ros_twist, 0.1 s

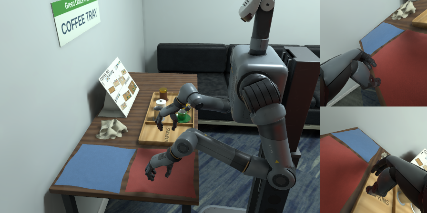R 413 -64 132, -1 3 -100, 100 6 0, 44, tips 17 16 124, 26 76 125, 6 77 124, -15 76 121. L 403 215 85, 0 -6 -100, -100 2 0, 39, tips 17 -21 123, 26 -74 125, 6 -77 124, -15 -76 121. Base. Camera 260 1018 868, 15 -86 -49, -99 -16 -2

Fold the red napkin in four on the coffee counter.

right_twist: {linear: {x: -0.004, y: 0.089, z: -0.090}, angular: {x: 0.01, y: 0.01, z: 0.08}}
right_gripper: {position: 0.040}
right_thumb: {thumb_x: 0.000, thumb_y: 0.000, thumb_z: 0.000}
right_index: {index_x: 0.000, index_y: 0.000, index_z: 0.000}
right_middle: {middle_x: 0.000, middle_y: 0.000, middle_z: 0.000}
right_ring: {ring_x: 0.000, ring_y: 0.000, ring_z: 0.000}
left_twist: {linear: {x: 0.001, y: 0.000, z: -0.070}, angular: {x: 0.00, y: 0.00, z: 0.00}}
left_gripper: {position: 0.037}
left_thumb: {thumb_x: 0.000, thumb_y: 0.000, thumb_z: 0.000}
left_index: {index_x: 0.000, index_y: 0.000, index_z: 0.000}
left_middle: {middle_x: 0.000, middle_y: 0.000, middle_z: 0.000}
left_ring: {ring_x: 0.000, ring_y: 0.000, ring_z: 0.000}
cmd_vel: {linear: {x: 0.000, y: 0.000}, angular: {z: 0.00}}
